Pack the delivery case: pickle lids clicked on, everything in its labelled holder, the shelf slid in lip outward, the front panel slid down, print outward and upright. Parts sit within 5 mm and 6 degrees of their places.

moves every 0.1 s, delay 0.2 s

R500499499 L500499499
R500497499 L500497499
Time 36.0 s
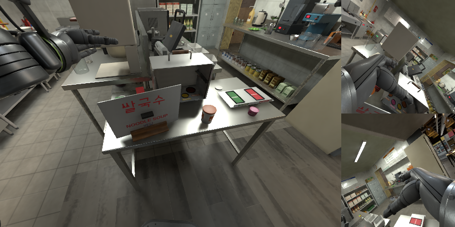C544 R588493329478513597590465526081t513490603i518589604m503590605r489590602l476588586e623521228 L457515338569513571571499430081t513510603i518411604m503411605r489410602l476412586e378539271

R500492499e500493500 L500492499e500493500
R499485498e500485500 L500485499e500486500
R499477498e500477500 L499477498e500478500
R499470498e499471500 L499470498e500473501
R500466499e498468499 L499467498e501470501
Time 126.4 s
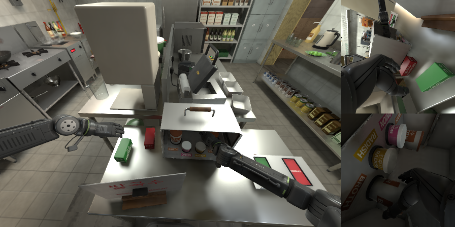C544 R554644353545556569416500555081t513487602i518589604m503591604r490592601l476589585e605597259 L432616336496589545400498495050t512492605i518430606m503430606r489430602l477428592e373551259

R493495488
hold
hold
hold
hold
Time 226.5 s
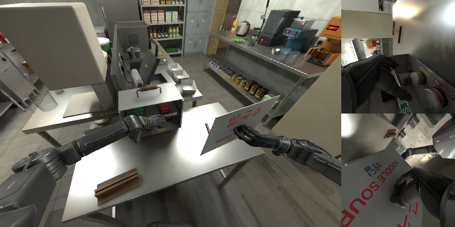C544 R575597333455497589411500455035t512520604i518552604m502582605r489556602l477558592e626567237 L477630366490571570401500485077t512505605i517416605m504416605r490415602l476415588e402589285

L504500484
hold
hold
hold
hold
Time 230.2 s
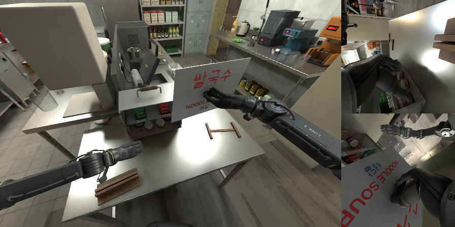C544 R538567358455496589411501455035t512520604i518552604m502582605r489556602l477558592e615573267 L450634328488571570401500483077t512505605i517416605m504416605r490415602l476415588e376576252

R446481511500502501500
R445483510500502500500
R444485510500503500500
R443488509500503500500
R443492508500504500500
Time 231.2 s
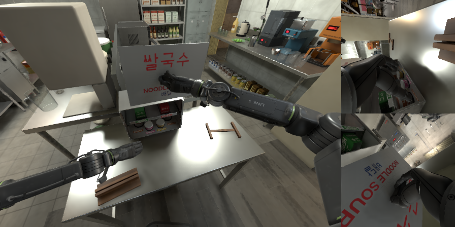C544 R494558367463496593407500463035t512520604i518552604m502582605r489556602l477558592e593553296 L450634327489571570401500483077t512505605i517416605m504416605r490415602l476415588e376576252

R467519508500504500500
R480519509
R491513507
R497507504500501500500
hold
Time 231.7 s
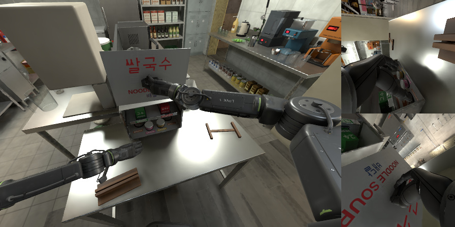C544 R480564371468497595405500468035t512520604i518552604m502582605r489556602l477558592e581554303 L450634327489571570401500483077t512505605i517416605m504416605r490415602l476415588e377576252

hold
hold
hold
hold
hold
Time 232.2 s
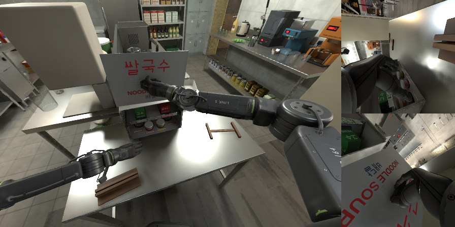C544 R479566372469497595405500469035t512520604i518552604m502582605r489556602l477558592e580554303 L450634327489571570401500483077t512505605i517416605m504416605r490415602l476415588e376576252

R502498498
hold
R502498498
R502498498
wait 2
R502502498
R503506498
R503509498
R503511498
R504511499
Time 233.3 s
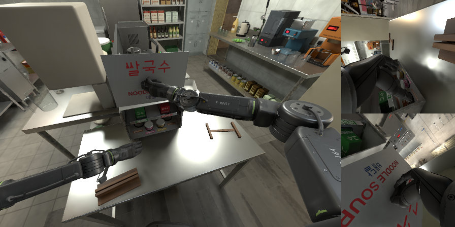C544 R479567372469497595405500469035t512520604i518552604m502582605r489556602l477558592e581556303 L450634327489571570401500484077t512505605i517416605m504416605r490415602l476415588e376576252

R506510500
R507510500
R506511500500500499500
R504512499
R502512499
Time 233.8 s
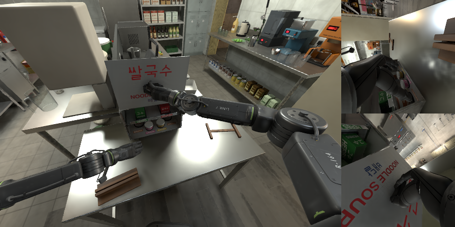C544 R481572372469497595405500469035t512520604i518552604m502582605r489556602l477558592e581561301 L450634327489571570401500484077t512505605i517416605m504416605r490415602l476415588e376576252

R502513499501500499500
R502512499
R502509499
hold
hold
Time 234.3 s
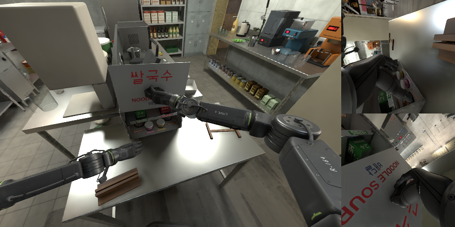C544 R482577373469497595405502469034t513520604i518552604m501582605r489556602l477558592e581566301 L450634327489571570401500483077t512505605i517416605m504416605r490415602l476415588e377576252

hold
hold
R499505498501500497500
R497512497501500495500
R495519497502500493500
R495522497502500494500
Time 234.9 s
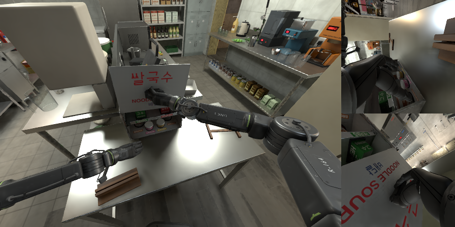C544 R481579373469497595405503469034t514520604i518552604m501582605r489556602l477558592e581567301 L450634327489571570401500484077t512505605i517416605m504416605r490415602l476415588e377576252

R496528497502501495500t501532487m503462491
R498534497501500497500
R499540497e491538490
R500544498e489550483
R500546498e483563474
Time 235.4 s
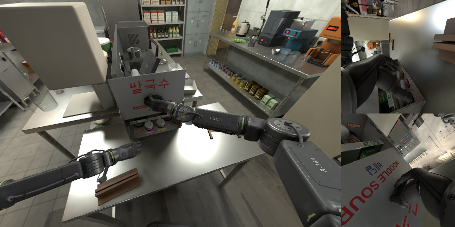C544 R479590372468497595406510469034t513520604i518552604m501582605r489556602l477558592e577574300 L450634327489571570401500483077t512505605i517416605m504416605r490415602l476415588e377576252

R500546498e473579460
R501549498
R503551498500501499500t500532487i499501500m503464491
R503552498
R503550497t500531488m503466492
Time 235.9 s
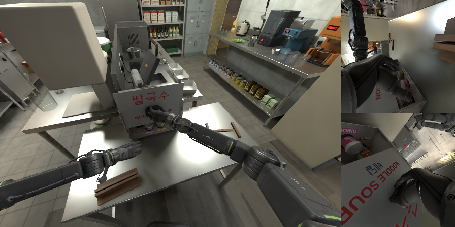C544 R478608372468497595406511468034t513519604i518551604m501581606r489556602l477558592e566602285 L450634327489571570401500483077t512505605i517416605m504416605r490415602l476415588e376576252

R502544497
R502537497t500533487m503463491
R501524498
Rt500533486i499499500
hold
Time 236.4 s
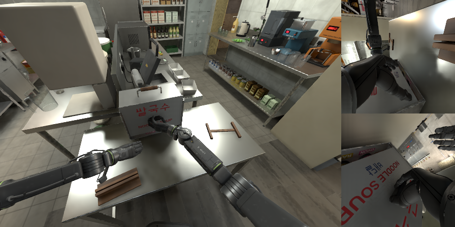C544 R479627372468497595406511469035t513519604i518552604m501581606r489556602l477558592e553613275 L450634328489571570401500483077t512505605i517416605m504416605r490415602l476415588e377576252

hold
Rm503465491
Rt500533487i499500500m503466492
Rt500532487i499501500
R501500499t499531488
R501503499m503467493
R501505499m503465492
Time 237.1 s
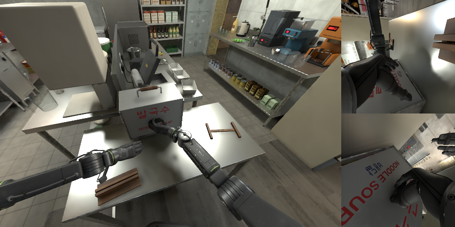C544 R479629372469497595406511469035t513519604i517552604m501581606r489556602l477558592e552613274 L450634328489571570401500483077t512505605i517416605m504416605r490415602l476415588e377576252

R501505498t500532487m503464491
hold
hold
R501500499
hold
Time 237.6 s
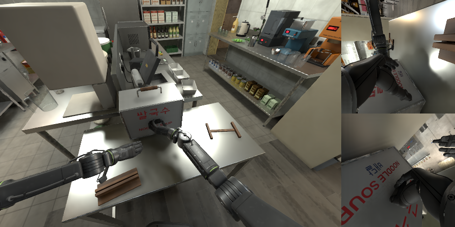C544 R479631372469497595406511469035t513519604i517552604m501581606r489556602l477558592e550613274 L450634328489571570401500483077t512505605i517416605m504416605r490415602l476415588e377576252

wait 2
R502500495
R503499492
R504499488
R504499485
R505499483t499532487
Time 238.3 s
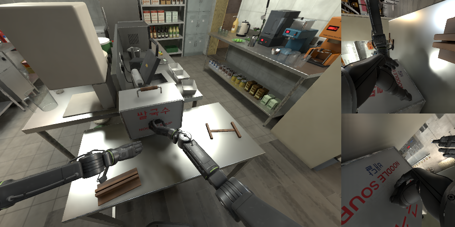C544 R480631371469498595405511469035t513519604i517552604m501581606r489556602l477558592e552613273 L450634327489571570401500484077t512505605i517416605m504416605r490415602l476415588e377576252

R505499481m503466492
R506499481t498531488
R506499481
R505499481t499531488m502464491
R505499481
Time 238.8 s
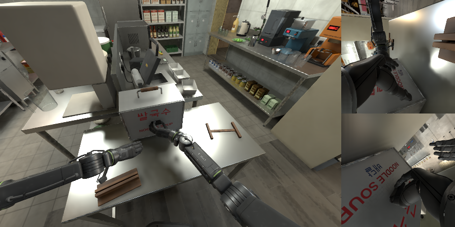C544 R481631367469498595405511470036t511519604i517553604m503581606r489556602l477558592e556615269 L451634327489571570401500484077t512505605i517416605m504416605r490415602l476415588e377576251

R505499481
R506499481
R506499481
R505499482t501532488
R505499487t506532485i500487495m500473495
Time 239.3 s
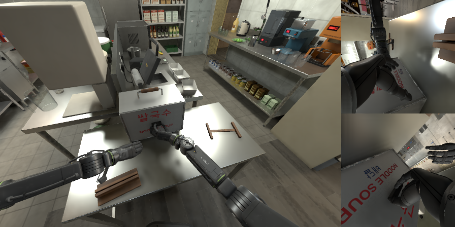C544 R482631362469498595405511469031t510521604i517553604m504576606r489556602l477558592e560617266 L451634327489571570401500484077t512505605i517416605m504416605r490415602l476415588e377576251

Rt503479507i501508502m499505504r500505500l500505500
R501500499t501473509i501510502
Rr500505500
Rt500488502
hold
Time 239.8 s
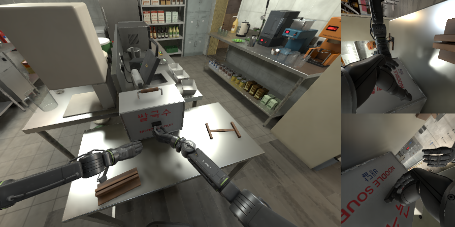C544 R483631360469497595406511469025t512522604i517559605m503560605r489560602l477562592e561617265 L450634328489571570401500483077t512505605i517416605m504416605r490415602l476415588e377576252

R502498496t500498500i500502500m500502500r500501500l500502500
R505497488t500493500i500507500m500508500r500507500l500507500
R507496478t500487500i500513500m500513500r500512500l500513500
R510494470t500483500i500516500m500516500r500515500l501513499
R511494467t500482500i500518500m500517500r500516500l501512496
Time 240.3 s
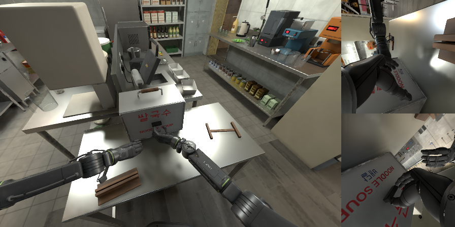C544 R484631357469498595406511469042t512513604i518567605m503567606r489567602l476570592e565617264 L450634328489571570401500483077t512505605i517416605m504416605r490415602l476415588e377576252

R510494469t500486500i500513500m500513500r500513500l500509496
R508495474r500509499l499508496
R505496483l500503499
Rl500501500
hold
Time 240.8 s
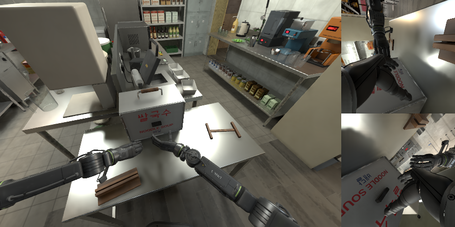C544 R487629346469498595405511469079t512493604i518585605m503585606r489585602l477584587e575616260 L450634328489571570401500484077t512505605i517416605m504416605r490415602l476415588e376576253

Rl500501500
hold
hold
hold
hold
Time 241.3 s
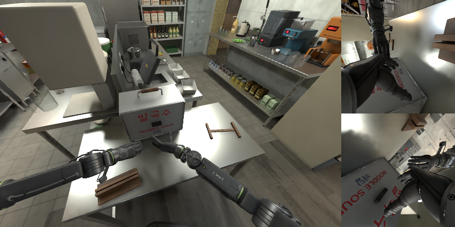C544 R487629345469497595406511469079t512493604i518585605m503585606r489586602l477584588e576616260 L450634328489571570401500483077t512505605i517416605m504416605r490415602l476415588e376576253

hold
hold
hold
hold
hold
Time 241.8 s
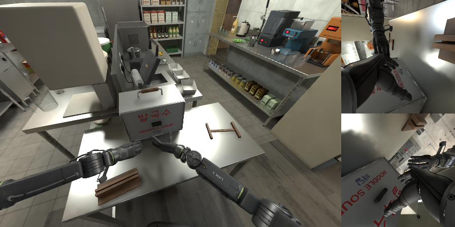C544 R487629345469497595406511469079t512493604i518585605m503585606r489586602l477584588e576616260 L450634328489571570401500483077t512505605i517416605m504416605r490415602l476415588e376576253

done
